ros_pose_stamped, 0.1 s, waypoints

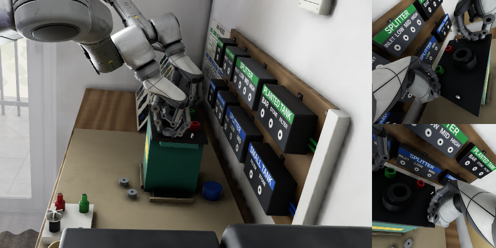R 640 -92 221, 0 1 -100, 95 -32 0, 19, tips 16 33 134, 25 67 135, 7 69 135, -11 47 60. L 703 100 222, 0 1 -100, -78 63 0, 18, tips 16 -34 133, 26 -68 135, 6 -68 135, -11 -46 60. Base. Camera 517 -941 623, 18 90 -40, 98 -13 14
right_pose: {position: {x: 0.6399, y: -0.0919, z: 0.2211}, orientation: {x: -0.814, y: -0.582, z: -0.001, w: 0.004}}
right_gripper: {position: 0.0189}
right_thumb: {thumb_x: 0.0157, thumb_y: 0.0328, thumb_z: 0.1335}
right_index: {index_x: 0.0251, index_y: 0.0673, index_z: 0.1346}
right_middle: {middle_x: 0.0069, middle_y: 0.0685, middle_z: 0.1345}
right_ring: {ring_x: -0.0112, ring_y: 0.0466, ring_z: 0.0605}
left_pose: {position: {x: 0.7029, y: 0.0996, z: 0.2224}, orientation: {x: -0.431, y: 0.902, z: 0.004, w: 0.004}}
left_gripper: {position: 0.0179}
left_thumb: {thumb_x: 0.0158, thumb_y: -0.0336, thumb_z: 0.1335}
left_index: {index_x: 0.0261, index_y: -0.0679, index_z: 0.1348}
left_middle: {middle_x: 0.0056, middle_y: -0.0676, middle_z: 0.1350}
left_ring: {ring_x: -0.0109, ring_y: -0.0460, ring_z: 0.0603}
base: {forward: 0.0000, left: 0.0000, turn_left: 0.000}

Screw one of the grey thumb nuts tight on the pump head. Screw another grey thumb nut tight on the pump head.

right_pose: {position: {x: 0.6406, y: -0.0916, z: 0.2222}, orientation: {x: -0.935, y: -0.355, z: 0.003, w: -0.003}}
right_gripper: {position: 0.0052}
right_thumb: {thumb_x: 0.0157, thumb_y: 0.0538, thumb_z: 0.1265}
right_index: {index_x: 0.0243, index_y: 0.0592, index_z: 0.1318}
right_middle: {middle_x: 0.0058, middle_y: 0.0593, middle_z: 0.1304}
right_ring: {ring_x: -0.0112, ring_y: 0.0469, ring_z: 0.0606}
left_pose: {position: {x: 0.7037, y: 0.0994, z: 0.2225}, orientation: {x: -0.188, y: 0.982, z: -0.001, w: 0.003}}
left_gripper: {position: 0.0037}
left_thumb: {thumb_x: 0.0167, thumb_y: -0.0528, thumb_z: 0.1273}
left_index: {index_x: 0.0245, index_y: -0.0596, index_z: 0.1324}
left_middle: {middle_x: 0.0057, middle_y: -0.0567, middle_z: 0.1305}
left_ring: {ring_x: -0.0116, ring_y: -0.0470, ring_z: 0.0601}
base: {forward: -0.0001, left: 0.0000, turn_left: 0.001}
